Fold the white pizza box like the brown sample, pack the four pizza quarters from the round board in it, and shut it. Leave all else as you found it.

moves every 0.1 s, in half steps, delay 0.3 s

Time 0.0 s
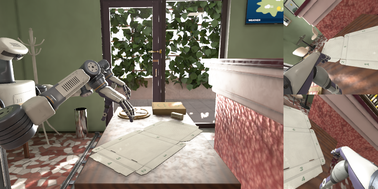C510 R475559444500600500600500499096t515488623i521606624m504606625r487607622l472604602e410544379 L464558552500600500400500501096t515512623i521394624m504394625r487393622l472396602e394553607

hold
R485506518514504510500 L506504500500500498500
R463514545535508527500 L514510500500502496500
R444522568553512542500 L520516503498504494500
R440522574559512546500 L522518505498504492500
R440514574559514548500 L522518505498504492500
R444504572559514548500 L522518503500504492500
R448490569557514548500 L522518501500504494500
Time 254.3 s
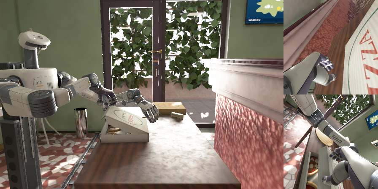C510 R447571546523597507541484590068t515506624i521588625m504588625r488588622l472591609e398543445 L515594542540591490450530581016t515469625i521438626m504438626r487437622l472435609e427577619

R504506500498504502500 L490538498
R504506500498504500500 L486528498
R504508500500504498500 L484516500
R504518498504508498500
R506530496508512496500
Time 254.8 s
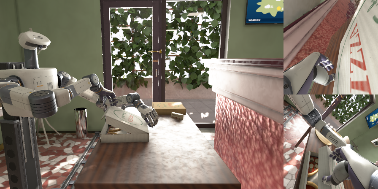C510 R447572546522597507543484589068t515506624i521588625m504588625r488588622l472591609e399543445 L514601541540591490451530582016t515469625i521438626m504438626r487437622l472435609e425580620

R510538496508514494500 L502510500t505504501
R514540496508516494500t498501500 L506510500t506505502
R520536497504516496500 L508510500
R524536497504514498500t496503500 L512510500t505505501
R520538497504508496500t495504500 L512510498t505505501
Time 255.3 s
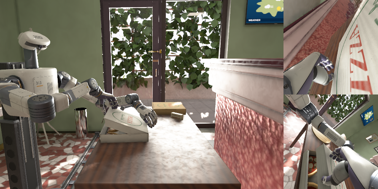C510 R449578546526596508550480584070t518504624i521588625m504588625r488588622l472591609e398548444 L513602541540591490451530582013t512466624i521438626m504438626r487437622l472435609e424581620

R514542494506502494500t493506500 L510510498
R508544494508500494500t492508500 L506510498t505505501
R506544496508498492500t492510500e480532487 L506512500
R506544498508496492500t491511500e480532489 L506512500
R506540498506496492500t492510500 L508512500t505504501
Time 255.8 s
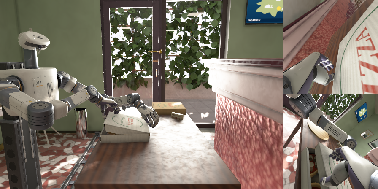C510 R451586545529595510556475579073t519500624i521588625m504588625r488588622l472591609e396555444 L515602541540591490451530582015t514468624i521438626m504438626r487437622l472435609e425580619

R506528496t493510500 Lt505503500
R506514498502498498500
Lt504503500
Rt494509500i500498500
hold
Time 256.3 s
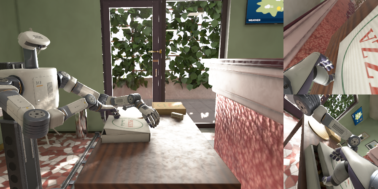C510 R451594545533593515554468578070t515504624i521589625m504588625r488588622l472591609e391563442 L516602541540591490451530582016t516469624i521438626m504438626r487437622l472435609e425580618

R506500500498500506500 Lt503503501
R500498500494500516500t494510500i501497500
R494494500489500526500
R488496500487498532500i501495501
R486494502487498532500t495507500 Lt503502501
R484494500485498532500i502493501
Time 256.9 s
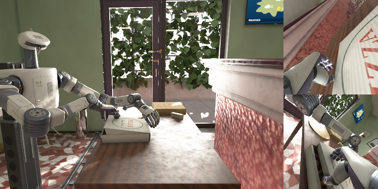C510 R450594545527595514557472577069t514506624i520592625m504588625r488588622l472591609e392562442 L516602541540591490451530582016t516470624i521438626m504438626r487437622l472435609e425580618

R490502500485498534500t496505500i502493501m501498500
R498518502485498536500t498502500i501494501m500499500 Lt502501500
R502530504487498532500t500499500i500495500
R502528502491498522500t503495500 Lt501500500
R502520500496500512500t504494500i499502499
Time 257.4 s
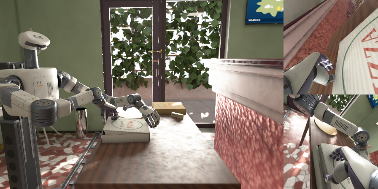C510 R446594544501600504561497579060t510512625i522587626m504588625r488588622l472591609e398553447 L516603541540591490451530582017t517470625i521438626m504438626r487437622l472435609e425580618

R500510500498500504500t504495500i499504500 Lt500501500
Ri500504500 Lt500501500
hold
Ri500501500m501500501
R500498498t500493500i500507500m501507501r500507500l500505498 L502494502t500506500i500495500m500494500r500495500l500495500
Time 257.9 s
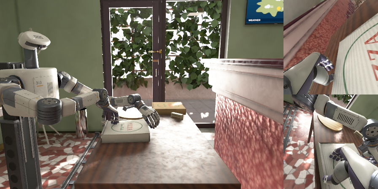C510 R446598545487599498560509580066t514507625i521586626m504588625r488588622l472591609e401553453 L516603541539591490451530582016t516469625i521438626m504438626r487437622l472435609e425580618

R500466496t500491500i500508500m501510501r500508500l500506497 L510464504t500520500i500483500m500484500r501487500l500486501
R500432490m501511500e504460490 L516430510t500530498i500481500m500479500r501481500l498479500
R497418470m500504499e497448472 L499416530t500520499i500483500m500484500l500484499
R492426446m499499500e485462458 L474424553t499507499m500491499r500489500
R490442426m499498500e474474445 L454440569t499498501l501497500
R488452418e466478439 L446448574m500499500
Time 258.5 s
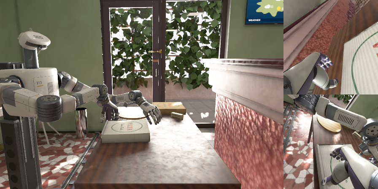C510 R446590543487599498560509580084t515498625i521595626m505598626r488596622l473593608e401549452 L518595543540591490451530582056t516491624i521421626m504420626r488421622l471417610e427577618

R489458412 L442454576
R489460412 L442452576
R489460412 L442454576
R488460414 L444454576
R491458412 L444452578
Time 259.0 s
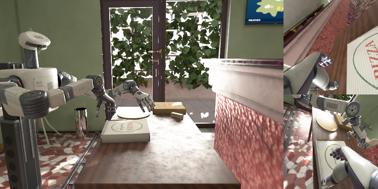C510 R444577524488599498560509580084t515497625i521595626m504596626r488596622l473593608e394542438 L506580560540591490451530582063t515492625i521415626m504415625r488414622l472412610e422573635

R490462418 L448456571
R494474446 L465472547
L485490520
L500500502
hold
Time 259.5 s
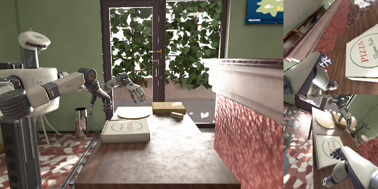C510 R441567503488599498560509580084t515497625i521595626m504596626r488596622l473593608e383539425 L492569578540591490451530582062t515492625i521415626m504415625r488414622l472412610e410565654

hold
R498500500
hold
R498500500
hold
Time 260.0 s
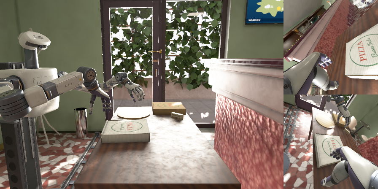C510 R441566502487599498560509580084t515497625i521595626m504596626r488596622l473593608e382539424 L492568579540591490451530582062t515492625i521415626m504415625r488414622l472412610e408563657

hold
hold
hold
hold
hold
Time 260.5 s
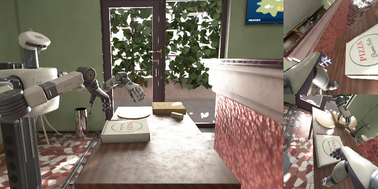C510 R441566502487599498560509580084t515497625i521595626m504596626r488596622l473593608e382539424 L492568579540591490451530582062t515492625i521415626m504415625r488414622l472412610e408563657

hold
hold
hold
hold
hold
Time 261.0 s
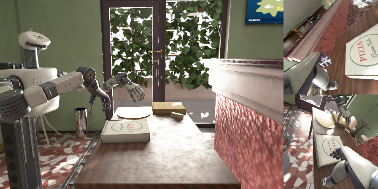C510 R441566502487599498560509580084t515497625i521595626m504596626r488596622l473593608e382539424 L492568579540591490451530582062t515492625i521415626m504415625r488414622l472412610e408563657

done
